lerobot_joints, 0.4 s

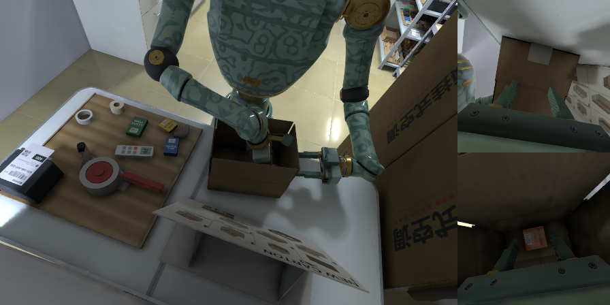R joints 67 4 -92 83 -128 65 -42, 387 145 69, -10 49 -87, 98 21 1, 62. L joints 0 23 12 91 137 -109 -58, 373 229 92, 17 -96 -21, 99 17 -1, 60. Torso joints 289. Base. Camera 846 52 723, -57 -6 -82, -28 95 12
{"right_j1.pos": 67.0, "right_j2.pos": 4.0, "right_j3.pos": -91.5, "right_j4.pos": 83.5, "right_j5.pos": -127.7, "right_j6.pos": 64.8, "right_j7.pos": -42.2, "right_grip.pos": 57, "left_j1.pos": -0.2, "left_j2.pos": 22.6, "left_j3.pos": 11.6, "left_j4.pos": 91.1, "left_j5.pos": 137.1, "left_j6.pos": -109.0, "left_j7.pos": -58.4, "left_grip.pos": 54, "t1.pos": 288.9, "forward.pos": 0.0, "left.pos": 0.0, "turn_left.pos": 0.0}

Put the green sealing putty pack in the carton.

{"right_j1.pos": 79.3, "right_j2.pos": 10.9, "right_j3.pos": -86.4, "right_j4.pos": 99.1, "right_j5.pos": -122.7, "right_j6.pos": 75.7, "right_j7.pos": -37.9, "right_grip.pos": 57, "left_j1.pos": -0.2, "left_j2.pos": 22.6, "left_j3.pos": 11.6, "left_j4.pos": 91.1, "left_j5.pos": 137.1, "left_j6.pos": -109.0, "left_j7.pos": -58.4, "left_grip.pos": 54, "t1.pos": 288.9, "forward.pos": 0.0, "left.pos": 0.0, "turn_left.pos": 0.0}
